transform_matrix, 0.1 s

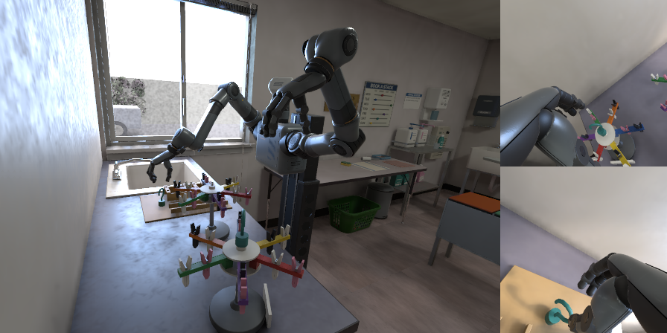R 661 -28 141, -1 -1 -100, 97 -23 0, 40, tips 17 19 123, 26 75 125, 6 75 125, -15 76 121. L 440 605 460, 0 0 -100, -100 0 0, 96, tips 17 13 122, 29 -106 123, 6 -107 125, -18 -107 121. Base. Camera 781 1092 535, -44 -86 -28, -90 44 6
right matrix: 0.226 0.974 -0.006 0.661 0.974 -0.226 -0.010 -0.028 -0.011 -0.004 -1.000 0.141; gripper: 0.040; thumb: 0.017 0.019 0.123; index: 0.026 0.075 0.125; middle: 0.006 0.075 0.125; ring: -0.015 0.076 0.121
left matrix: 0.003 -1.000 -0.002 0.440 -1.000 -0.003 0.000 0.605 0.000 0.002 -1.000 0.460; gripper: 0.096; thumb: 0.017 0.013 0.122; index: 0.029 -0.106 0.123; middle: 0.006 -0.107 0.125; ring: -0.018 -0.107 0.121
base: 0.000 0.000 0.000

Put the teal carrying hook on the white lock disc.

right matrix: 0.278 0.961 -0.006 0.661 0.960 -0.278 -0.010 -0.028 -0.011 -0.003 -1.000 0.125; thumb: 0.017 0.018 0.123; middle: 0.006 0.076 0.124
left matrix: 0.003 -1.000 -0.001 0.440 -1.000 -0.003 -0.002 0.606 0.002 0.001 -1.000 0.460
